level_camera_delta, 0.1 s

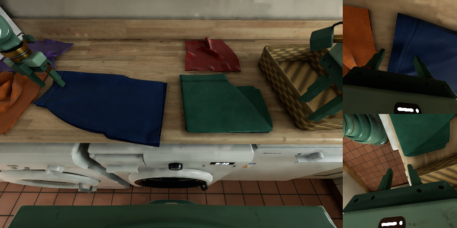R 308 250 188, 0 100 -1, 12 1 99, 41. L -471 397 411, 9 100 -1, 99 -9 -7, 78. Base. Head 0 56. Camera 1339, 0 83 56, 100 0 0

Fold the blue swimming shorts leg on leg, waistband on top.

R500500500 L502500500 B500500500
